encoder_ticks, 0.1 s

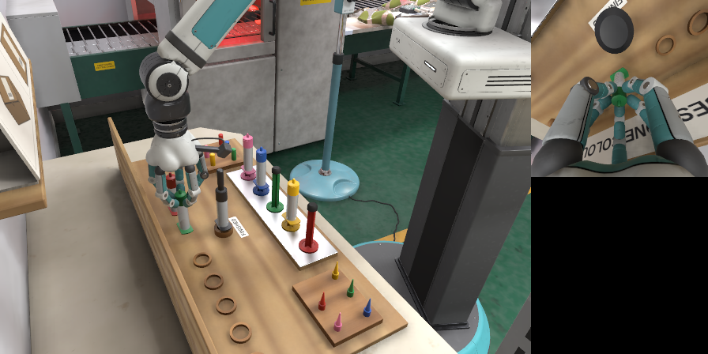R joints -20 63 71 0 46 -3, 673 222 98, 0 0 -100, 92 39 0, 22, tips 0 -19 147, 19 -7 147, 11 16 146, -11 15 146, -19 -6 147. Torso joints 789. Base. Camera 554 879 588, -7 -82 -56, -100 8 1
1822,2761,2859,2045,2572,2012,22,0,-19,147,19,-7,147,11,16,146,-11,15,146,-19,-6,147,789,0,0,2048

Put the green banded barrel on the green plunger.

1822,2761,2859,2045,2572,2012,5,0,-13,143,9,-3,141,5,7,141,-6,7,141,-8,-2,141,789,0,0,2048
